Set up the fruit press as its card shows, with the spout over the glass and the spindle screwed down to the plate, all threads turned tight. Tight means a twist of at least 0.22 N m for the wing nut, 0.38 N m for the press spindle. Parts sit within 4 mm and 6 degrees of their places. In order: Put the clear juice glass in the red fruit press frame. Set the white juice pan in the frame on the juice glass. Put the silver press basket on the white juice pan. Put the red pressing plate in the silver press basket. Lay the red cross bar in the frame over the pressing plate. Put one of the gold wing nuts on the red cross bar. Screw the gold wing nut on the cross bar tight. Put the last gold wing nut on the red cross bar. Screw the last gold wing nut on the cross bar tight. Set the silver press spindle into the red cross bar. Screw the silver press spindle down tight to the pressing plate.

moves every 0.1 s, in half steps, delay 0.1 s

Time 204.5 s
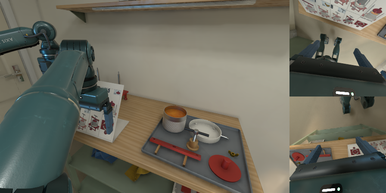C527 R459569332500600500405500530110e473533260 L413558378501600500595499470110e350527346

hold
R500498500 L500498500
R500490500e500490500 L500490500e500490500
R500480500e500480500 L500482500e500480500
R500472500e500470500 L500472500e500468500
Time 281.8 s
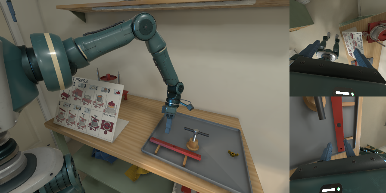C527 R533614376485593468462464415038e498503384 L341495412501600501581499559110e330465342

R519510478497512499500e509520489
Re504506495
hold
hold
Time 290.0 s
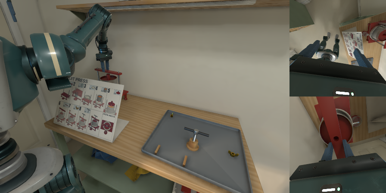C527 R425572495499600500451500413032e448490428 L341495412501600501581499559110e330465342

hold
hold
R502502499500500500500
R502500499
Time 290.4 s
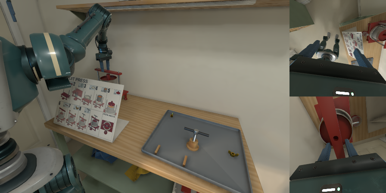C527 R425572495499600500451500413046e448490428 L341495412501600501581499559110e330465342

R502482499
R500466500
R500460500
R500466500
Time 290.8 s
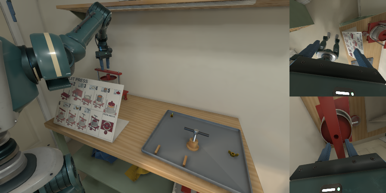C527 R425566495499600501451500413046e448487427 L341495412501600501581499559110e330465342

R500480500
hold
hold
hold
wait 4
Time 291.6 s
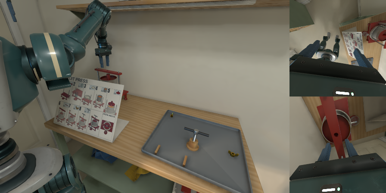C527 R425563495499600500451500413046e448486426 L341495412501600501581499559110e330465342

B497498500
B488493500
R503500501 B476486500
B464479501
B454473501
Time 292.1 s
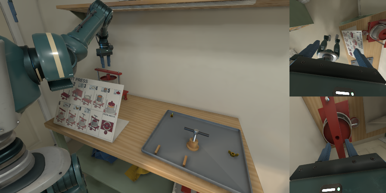C527 R431564492500600500451500413046e457487422 L347496409501600501581499559110e339465338

B449470501
B447469500
B448470500
B453473501
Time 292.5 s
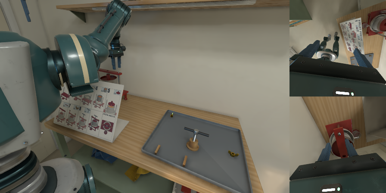C527 R455564482499600500451500413046e480487412 L371495399501600501581499559110e363465328

B461477501
B472483500
B484491500
hold
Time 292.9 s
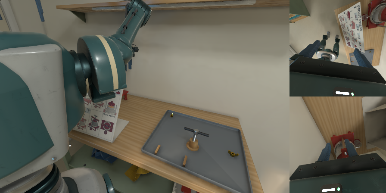C527 R471563475499600501451500413046e494487406 L388495391500600501581499559110e377465321

hold
hold
hold
hold
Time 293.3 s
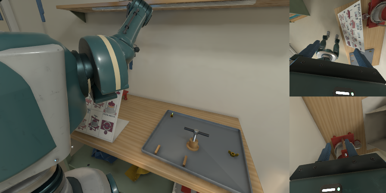C527 R470564475499600500451500413046e494487406 L387495392501600501581499559110e376465321

hold
hold
R518508483500486500500
R543514463500472500500
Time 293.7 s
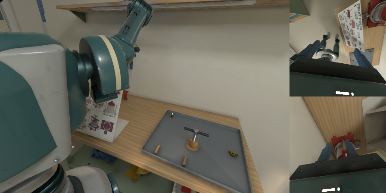C527 R471564474499600501452500412046e495486405 L387495392501600501581499559110e376465321

R568522444500458500500
R582528429500448500497
R588532420500442500500
R590532419499440498500
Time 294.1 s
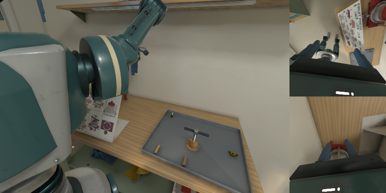C527 R487568462499600501483501401043e514486394 L387495391501600501581499559110e376465321

R590534419499438498500
R590534419499438498500
R592534418499438498500
R593532417499438498496
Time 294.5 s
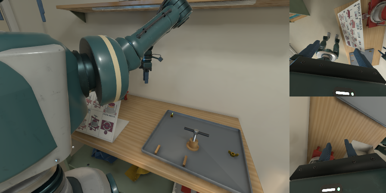C527 R506575445500600502527502404043e529487379 L387495391501600501581499559110e376465321

R592532418499440498500
R592532418499440498500
R593532420499438498500
R593532420499438498500
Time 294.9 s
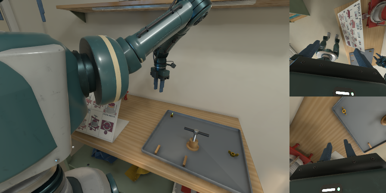C527 R526582428500600502566501425039e536486364 L387495391501600501581499559110e376465321

R592532418499438498500e526514431
R592532418499438498497e526520431
R592532418499438498500e523522434
R592532418499438498500e521526435
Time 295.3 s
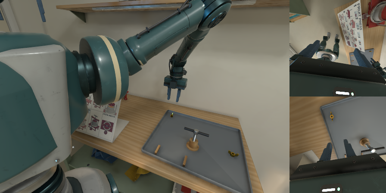C527 R546589410500600502592500461036e541489349 L387495391501600501581499559110e376465321

R590534419499438498500
R592534418499438498500
R592532418500438500500
R590532419500438500500
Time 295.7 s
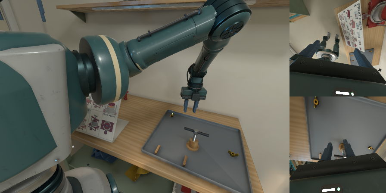C527 R565596393501600501600499505036e545497335 L387495391501600501581499559110e376465321

R587536419500438500500e508536463
R587538419499438498500e506524484
R590542422499438498500e509534489
R587546426499440498500
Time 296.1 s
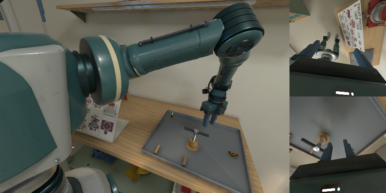C527 R584604375501600501588499547036e547505329 L387495391501600501581499559110e376465321

R582552429500444500500
R575554432500448500500
R556544447499460498500
R537530465499472498500
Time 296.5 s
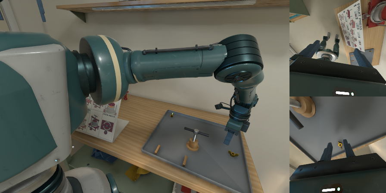C527 R601615360500600502564499577036e549521325 L387495391501600501581499559110e376465321

R520514484499484498500
hold
hold
hold
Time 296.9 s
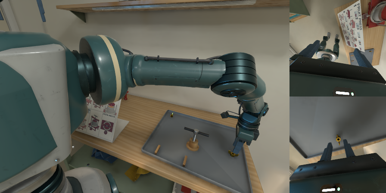C527 R604618356500600501556499583036e549524325 L387495391501600501581499559110e376465321

hold
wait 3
R502516503
R503532505
R501538504
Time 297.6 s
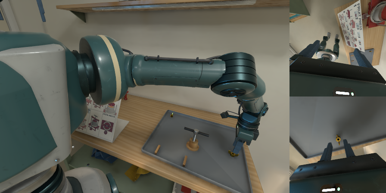C527 R604620356500600501556499583036e549526326 L387495391501600501581499559110e376465321

R500534500
R500530500
R500524500
R500514500
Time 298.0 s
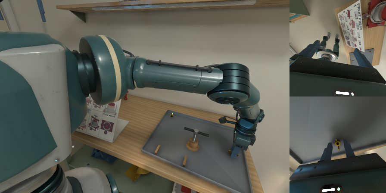C527 R604627357500600501556499583036e550531327 L387495391501600501581499559110e376465321

hold
R500500500
R498500501500500500464
hold
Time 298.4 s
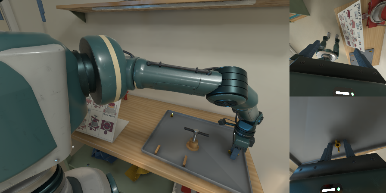C527 R604629357500600501556499583036e550532327 L387495391501600501581499559110e376465321

R500500500
hold
hold
hold
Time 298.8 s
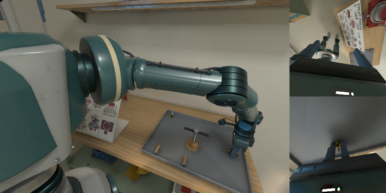C527 R604629357500600501556499583017e550532327 L387495391501600501581499559110e376465321

R500498500
R500484500
R500468500
R502464499
R500468500
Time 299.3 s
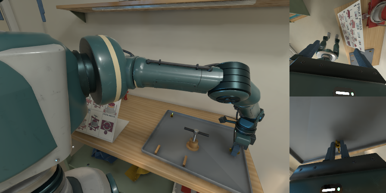C527 R605623357501600501556499583017e549528326 L387495391501600501581499559110e376465321

R500482500
R500494500
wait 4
R499500498
hold
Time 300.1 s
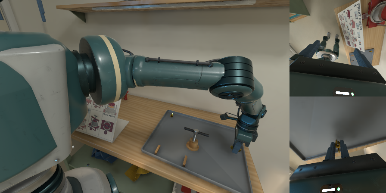C527 R605621357501600501556499583017e549526326 L387495391501600501581499559110e376465321

hold
hold
R500476500
R500448500
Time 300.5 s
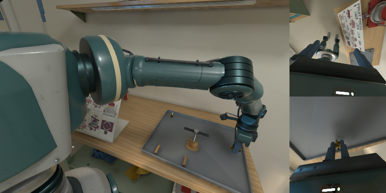C527 R604619357501600501556499583017e549525325 L387495392500600501581499559110e376465321

R499420498
R499408498
R500420500
R501444502
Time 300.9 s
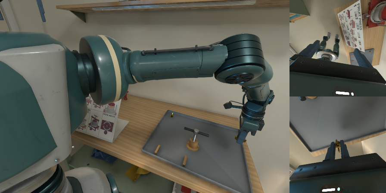C527 R604602357501600501556499583017e547512323 L387495391501600501581499559110e376465321

R500472500
R500490500
hold
hold
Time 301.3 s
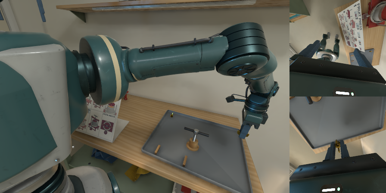C527 R604598357501600501556499583017e546510322 L387495391501600501581499559110e376465321

B501501500
B507504500
B518510500
B531517500
B542523500
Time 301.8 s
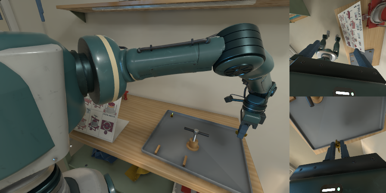C527 R600599359500600501556499583017e539510325 L383495393500600501581499559110e369465325

B549528500
B552530500
B552530500
R500500500 B549528500
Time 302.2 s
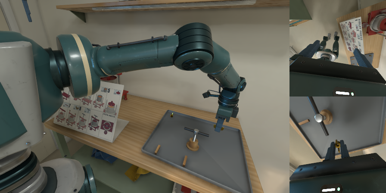C527 R577598369501600501556499583017e517510336 L360495404500600501581499559110e347465335

B542524501
B532518501
B520511500
hold
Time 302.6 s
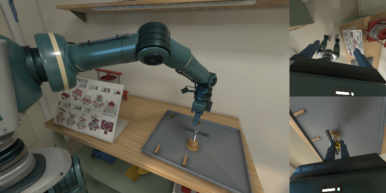C527 R559598377501600501556499583017e501510343 L342496412501600501580499559110e331465342

hold
hold
hold
hold
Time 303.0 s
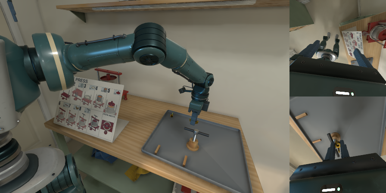C527 R560598377501600501556499583017e502510343 L343495412500600501581499559110e332465342

hold
hold
R497500502
R481494515500494500500
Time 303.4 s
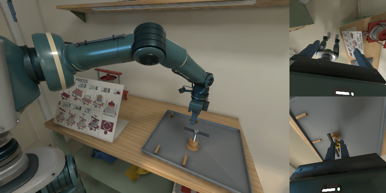C527 R559598377501600501556499583017e502510343 L342495412500600501581499559110e331465342

R462486533500488500500e492462510
R440478551500482500500e487442521
R423474565500476500500e484430533
R413472571500472500500e478420553
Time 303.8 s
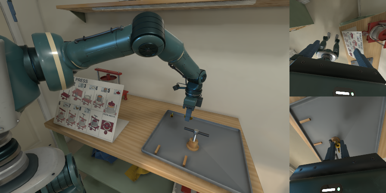C527 R550595386501600501547499588017e499499347 L342495412500600501581499559110e331465342

R411472572501472502500e476426557
R410472574501474502500e477446545
R411470575501474502500
R411470575501472502500
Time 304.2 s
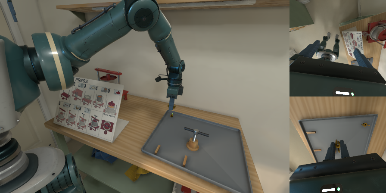C527 R531589402501600501528499596017e494486357 L342495412500600501581499559110e331465342

R412470577500472500500
R412472577500472500500
R411472575501472502500
R411470575501472502500e496494529
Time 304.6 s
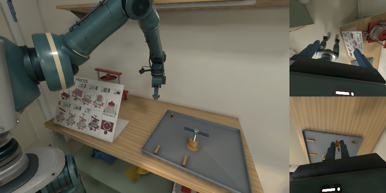C527 R512583418501600501507499600017e490480365 L342495412500600501581499559110e331465342

R413470574500472500500
R413472574500472500500
R411472575501474502500
R411472575501474502500
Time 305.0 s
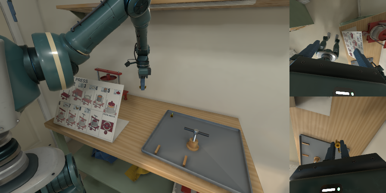C527 R493577434501600501487499599017e489480374 L342495412500600501581499559110e331464342

R412470577501472502500
R412470577500472500500
R411472575500472500500
R411472575501472502500e484520569
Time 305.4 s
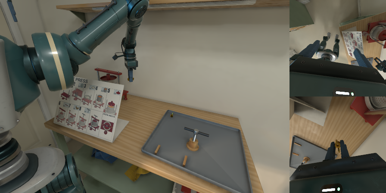C527 R474570450501600500467500594017e488483387 L342495412500600501581499559110e331464342

R411472575501472502500
R411474575501472502500
R410478578501472502500e470530581
R409484579503472501500e455524584
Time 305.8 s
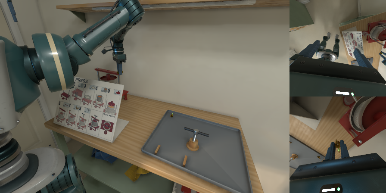C527 R454565466500600500448500585017e483488403 L342495412500600501581499559110e331465342

R406490579503472501500e438516583
R406494579501472502500e420506578
R404494580501470502500
R403494581503470501500
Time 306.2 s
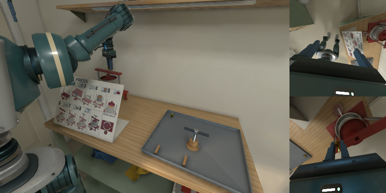C527 R434563483500600499431500573017e467491420 L342495412500600501581499559110e331465342

R403494578503470501500
R406496576503472501500
R413496571503474501500
R432498556501478502500
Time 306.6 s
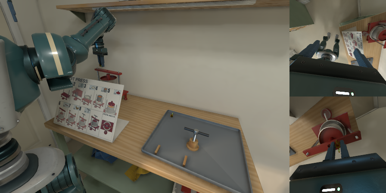C527 R414563498500600499418500557017e444495433 L342495412500600501581499559110e331465342

R453500537501484502500
R476500519
R490498507
hold
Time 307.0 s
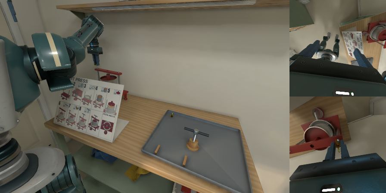C527 R406564505499600500413499549017e435500436 L342495412500600501581499559110e331465342

hold
R502508499
R502518499502500499500
R503520501
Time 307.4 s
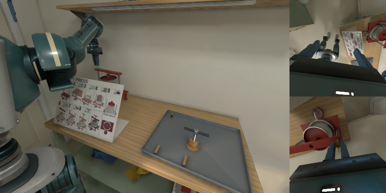C527 R406565505499600500413499549017e435500436 L342495412501600501581499559110e331465342

R503518501
R500516500
R500514500
R500508500
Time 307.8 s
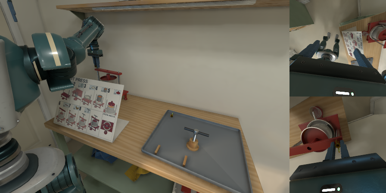C527 R406569505499600500413499549017e435501436 L342495412501600501581499559110e331465342

hold
hold
R500502500500546500500
R498502501500592500500
R498502501500614500500
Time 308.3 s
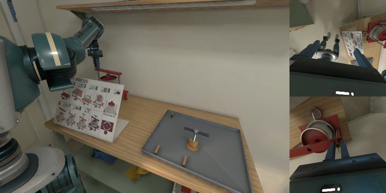C527 R406569505499600500426499567017e434500436 L342495412501600501581499559110e331465342

R498502501500616500500
R498502501500614500500
R498502501500614500500e494500499
R498502501500614500500
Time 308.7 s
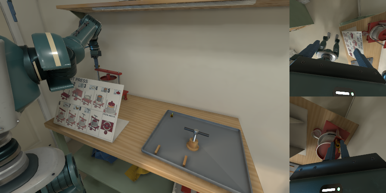C527 R406569505499600500499500600017e432499436 L342495412501600501581499559110e331465342

R498502501501608502529
R498502501500568500500e500502500
R498502501500526500500
hold
